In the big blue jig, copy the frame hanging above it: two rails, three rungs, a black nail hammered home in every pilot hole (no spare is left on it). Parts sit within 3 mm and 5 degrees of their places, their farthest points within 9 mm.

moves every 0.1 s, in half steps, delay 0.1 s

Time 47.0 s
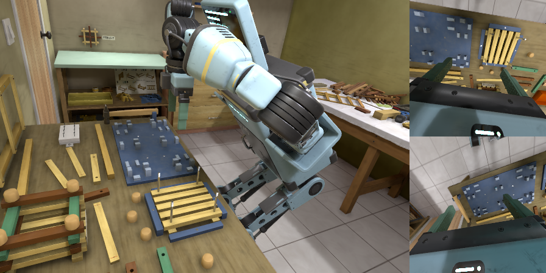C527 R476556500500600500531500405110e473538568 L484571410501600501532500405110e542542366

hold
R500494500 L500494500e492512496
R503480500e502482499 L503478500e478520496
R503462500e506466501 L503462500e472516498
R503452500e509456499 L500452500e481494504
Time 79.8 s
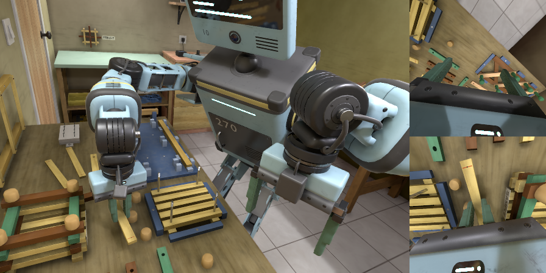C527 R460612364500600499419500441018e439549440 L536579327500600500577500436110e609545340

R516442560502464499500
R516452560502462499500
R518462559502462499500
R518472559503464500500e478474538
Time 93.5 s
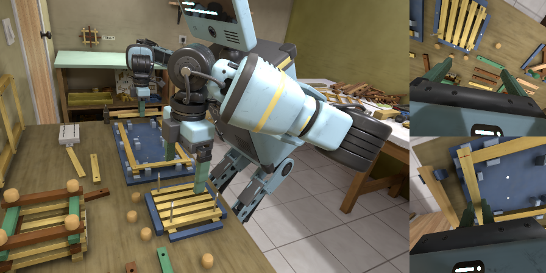C527 R440611503500600500540500408018e427556579 L493579358500600500556500417110e566546352

R502518503
R502516503
R500510503
hold
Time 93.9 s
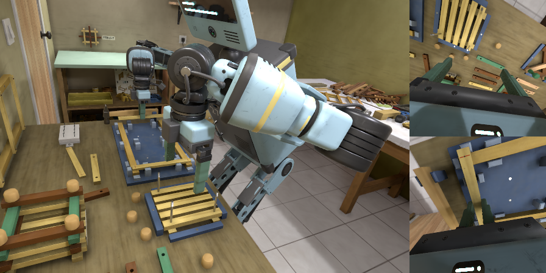C527 R440614504500600500540500408018e427557580 L493579358500600500556500417110e566546352

R500500500
hold
hold
R495504496497500502500
R491510491496498505500
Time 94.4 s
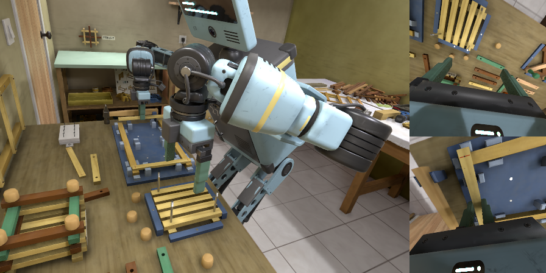C527 R440615503499600499540500409018e427557580 L493579358500600500556500417110e566546352

R494514495497498507500
R499514498496500508500
R504510502
R508506504500500500500
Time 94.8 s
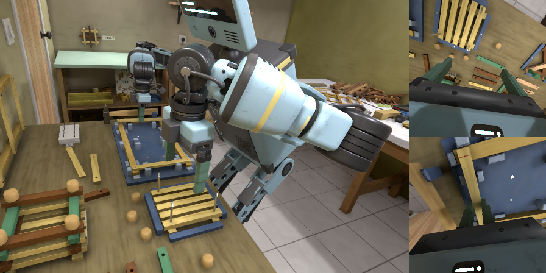C527 R439617503495600497541499409018e428558580 L493579358500600500556500417110e566546352

R507508503504500495500
R504510502504500492500
R501508502503500493500
R498504501502500496500
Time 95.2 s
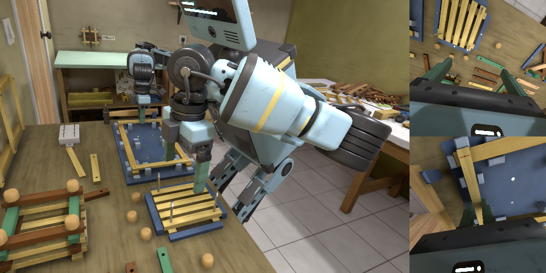C527 R440619503499600499541499409018e427559580 L493579358500600500556500417110e566546352

hold
hold
hold
R500500500500500500520
hold
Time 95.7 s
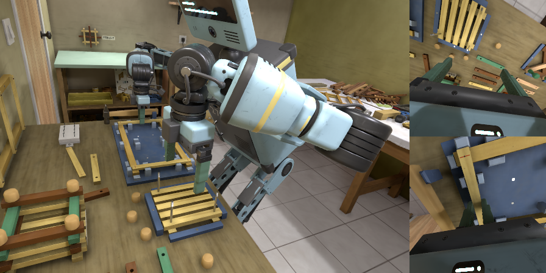C527 R440619503500600499541499409022e427559579 L493579358500600500556500417110e566546352

hold
hold
R499492498
R498478497500502500500
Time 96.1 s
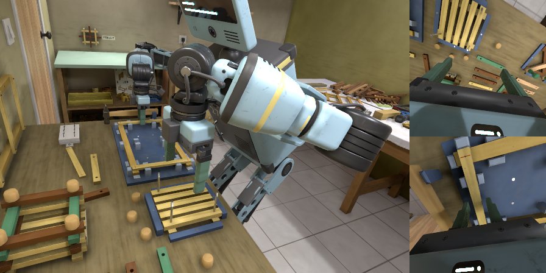C527 R440618503500600499541499409038e427559579 L493579358500600500556500417110e566546352

R492468486500508500500
R482468468500518500500
R471476449500526500500e478476449
R466488438502532499500
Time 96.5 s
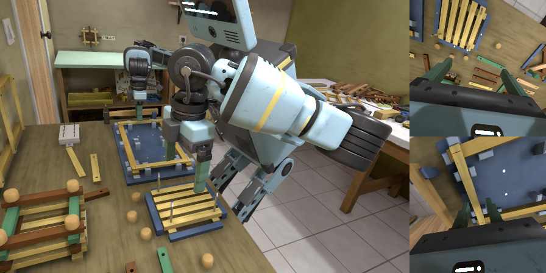C527 R436612497500600499530499404038e424555573 L493579358500600500556500417110e566546352

R462496434500536500500
R462498434500536500500
R462498434500536500500
R462498434498536501500e486486436
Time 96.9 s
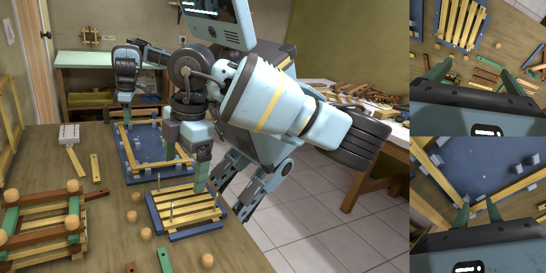C527 R428611482500600500503500400038e419553559 L493579358500600500556500417110e566546352

R461498432498536501500
R462498434498536501500
R464500432500536500500
R462500434500536500500
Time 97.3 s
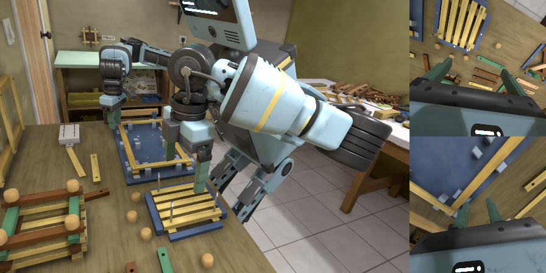C527 R420611468500600500476500403038e417551545 L493579358500600500556500417110e566546352

R462502434498536501500
R462504434498536501500
R462506434498536501500
R462506434500536500500
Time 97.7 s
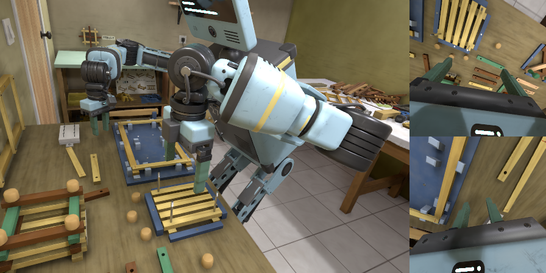C527 R412612453500600499451500413038e417552531 L493579358500600500556500417110e566546352

R462508434501536502500e509502427
R464512432500536503500e515500428
R465512437498534501500
R468514444498530501500
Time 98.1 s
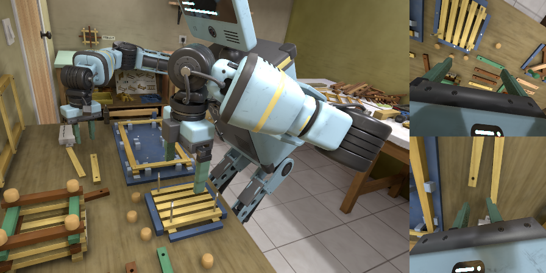C527 R404614439500600500429500429038e419553515 L493579358500600500556500417110e566546352

R474516457498524501500
R482516468500516500500
R490510483500510500500
hold
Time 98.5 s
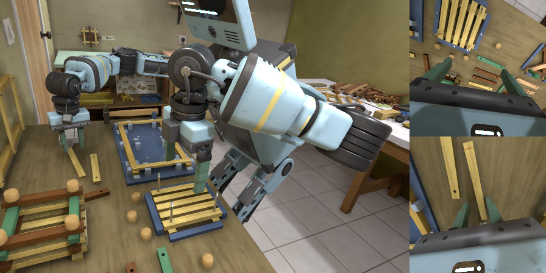C527 R400617432501600500420500440038e422556505 L493579358500600500556500417110e566546352

hold
R500500500
hold
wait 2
R505512494
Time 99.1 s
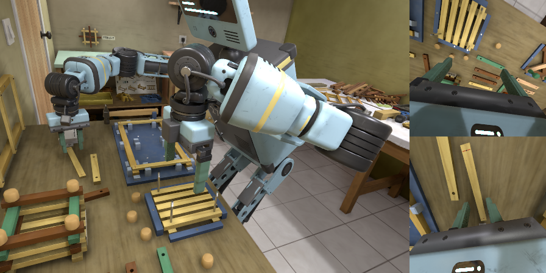C527 R399617431500600499420500440038e422556505 L493579358500600500556500417110e566546352

R508524487
R508534487
R505536489
R504536495
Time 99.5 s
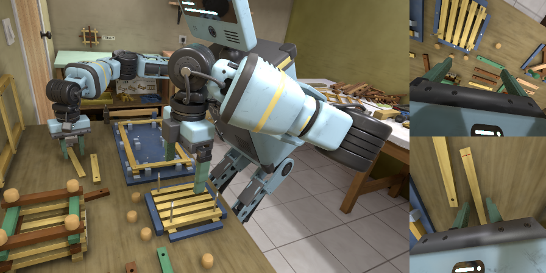C527 R401623429500600499420500440038e423560503 L493579358500600500556500417110e566546352

R502528499
R500514500
hold
hold
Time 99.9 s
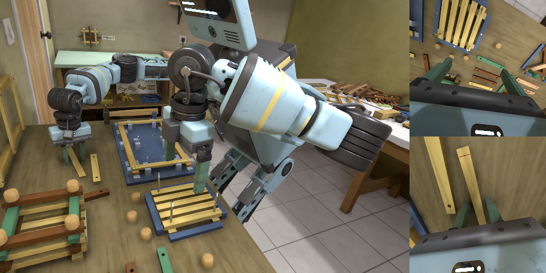C527 R401627429500600499420500440038e423562502 L493579358500600500556500417110e567546352

R500500500500500500462
hold
hold
hold
R500498500
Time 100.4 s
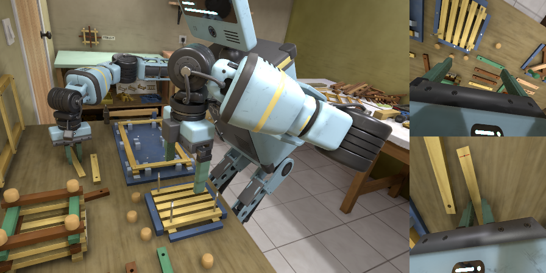C527 R401627429500600499420500440018e423562502 L493579358500600500556500417110e567546352

R500484500
R503466500
R509444506500494500500
R521432512500486500500
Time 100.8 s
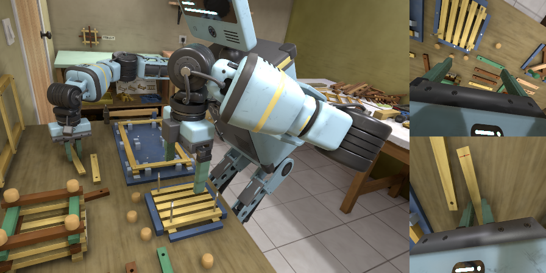C527 R402621429500600499421500439018e423558504 L493579358500600500556500417110e567546352

R536444523500474500500
R548468532500466500500
R552482534500462500500
R554486535502462499500
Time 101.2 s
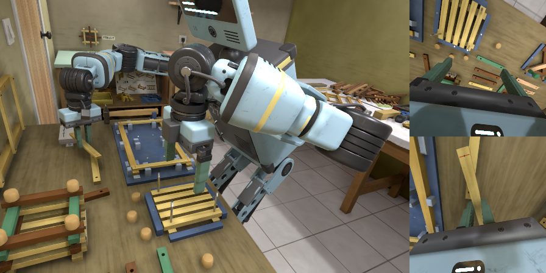C527 R411612435499600499437499422018e420553513 L493579358500600500556500417110e567546352

R554488535502462499500
R553492533500464500500e493486535 Le500500500
R554496535500464500500e494486533
R554498535502462499500
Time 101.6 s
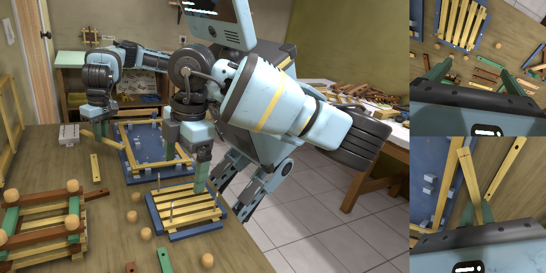C527 R423610443499600499461499408018e419550520 L493579358500600500556500417110e567546352

R553498533502462499500
R553500533502462499500
R554500535500462500500
R554500535500462500500
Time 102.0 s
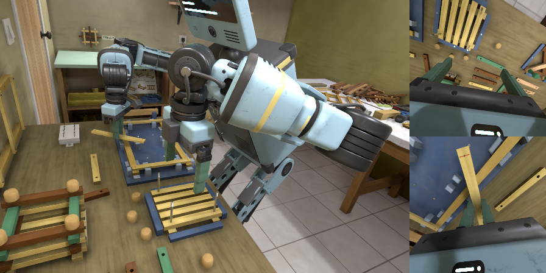C527 R435610450499600499489499401018e418550526 L493579358500600500556500417110e567546352

R553500533502464499500
R555500532502464499500e499492516
R556502534500462497500
R553504533500462500500
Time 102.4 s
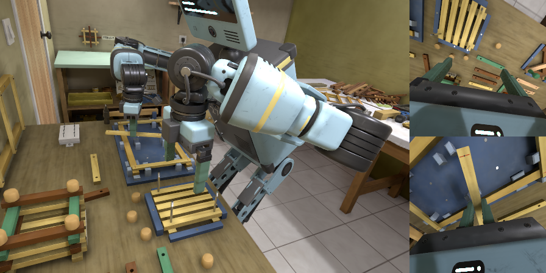C527 R447610457500600499517499401018e417549529 L493579358500600500556500417110e567546352

R548508532500466500500
R541512527502472499500
R531518519502480499500
R521518512500486500500
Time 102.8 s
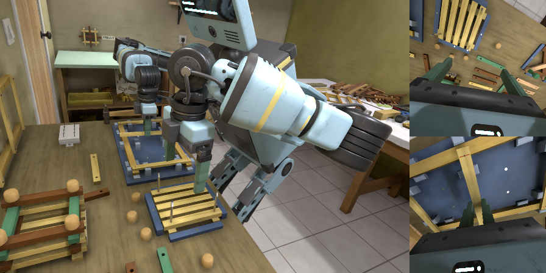C527 R456613463500600500538500407018e417550530 L493579358500600500556500417110e567546352

R509512506
hold
R500500500
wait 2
R497506500500500503500
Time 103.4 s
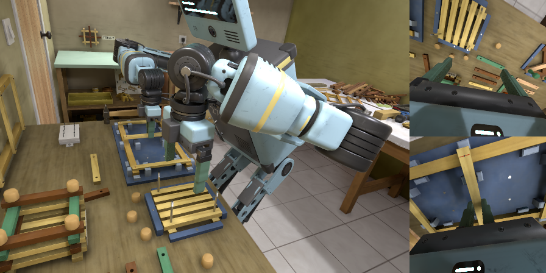C527 R457614464500600499540500408018e417551530 L493579358500600500556500417110e566546352

R494512499498500504500
R497516500497500507500
R500514500496500508500
R506510501
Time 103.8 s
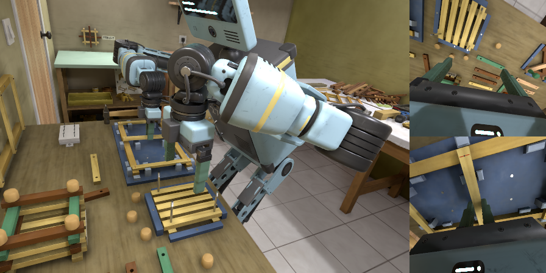C527 R456617464495600497540500409018e417552530 L493579358500600500556500417110e566546352

R508506504500500500500
R505506504504500495500e500500500
R504510502504500492500e498504501
R503508500504500492500e497504502
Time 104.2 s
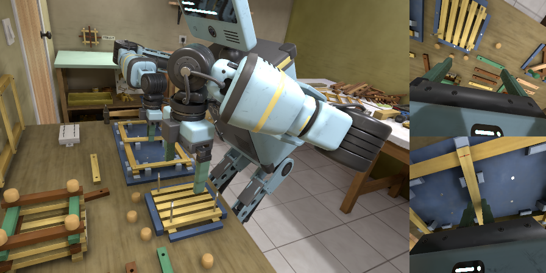C527 R457618464497600498540500409018e417553529 L493579358500600500556500417110e566546352

R501506502
R501502502500500497500
hold
hold
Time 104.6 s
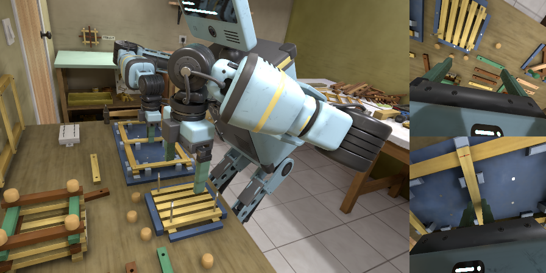C527 R457619464500600499541499409018e417553530 L493579358500600500556500417110e567546352

R501500502502500499511
hold
R500500500500500500500
hold
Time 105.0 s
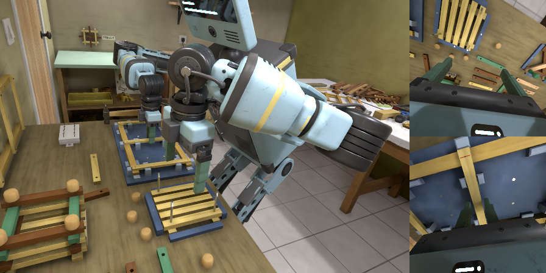C527 R457619464500600499541500409029e417553530 L493579358500600500556500417110e567546352

R497490500
R494476499
R477466499
R447466498
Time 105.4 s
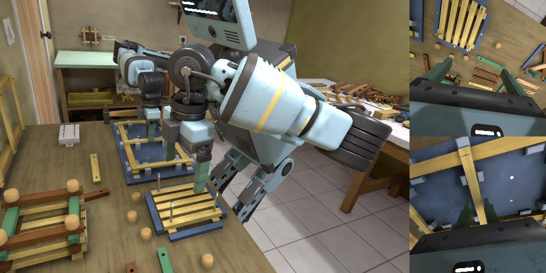C527 R455615464500600499541499409029e417551531 L493579358500600500556500417110e567546352

R419474497
R400488495
R392496494e500502527
R389498493
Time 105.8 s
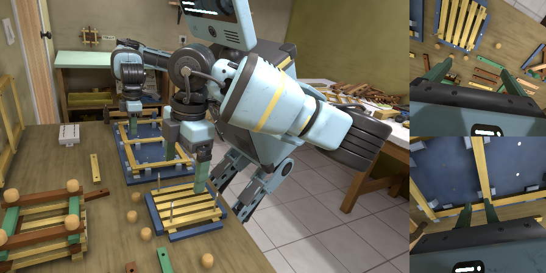C527 R435611463500600499541499409029e416552538 L493579358500600500556500417110e566546352

R388498494
R389498496
R390500495500500500500
R391500492e498504484
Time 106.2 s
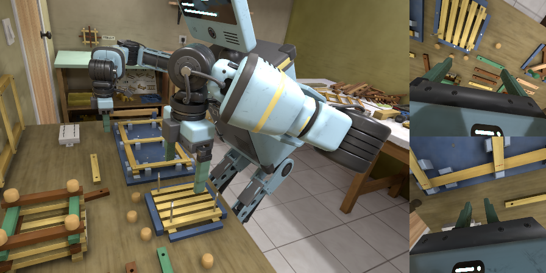C527 R411611462500600499541499409029e416554539 L493579358500600500556500417110e566546352

R389502493e500500476
R389504493
R395510494
R408514495
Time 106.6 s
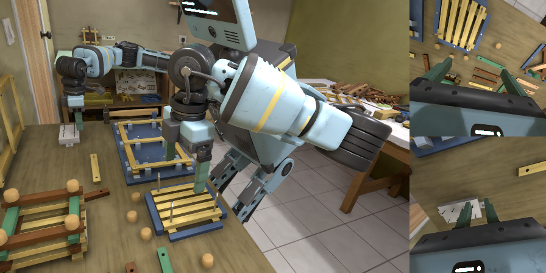C527 R387611460501600499541499409029e416555533 L493579358500600500556500417110e566546352

R429520494
R454522494
R475518496
hold
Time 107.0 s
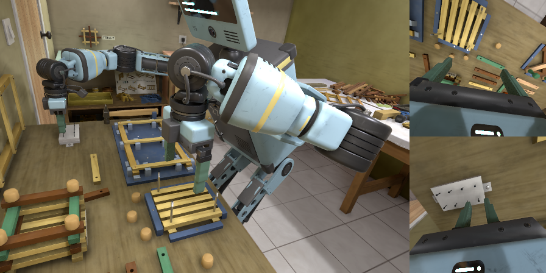C527 R376616460500600499541499409029e416558526 L493579358500600500556500417110e566546352

hold
hold
hold
hold
R499510496500500500487
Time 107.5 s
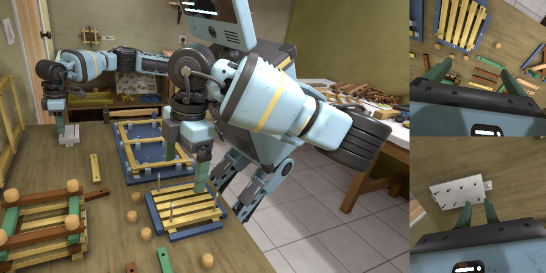C527 R376616460500600499541500409029e417558526 L493579358500600500556500417110e566546352

R498518494
R499522496
R500522497
R500514500
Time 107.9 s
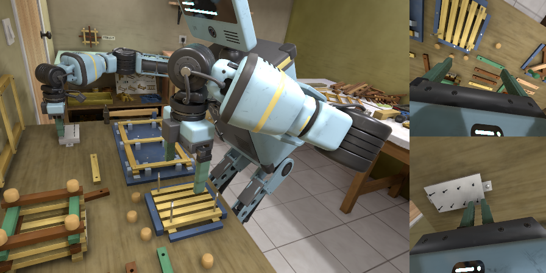C527 R376620459500600499541499409016e417561525 L493579358500600500556500417110e566546352

hold
hold
hold
R500500500500500500484
hold
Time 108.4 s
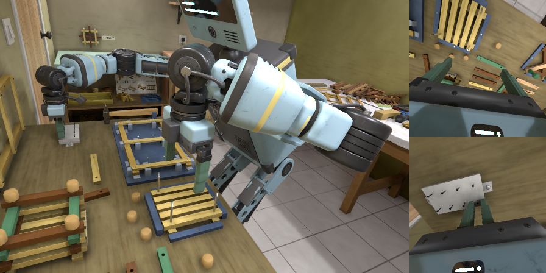C527 R376621459500600499541500409008e417561525 L493579358500600500556500417110e566546352

hold
hold
R500492500
R500478500
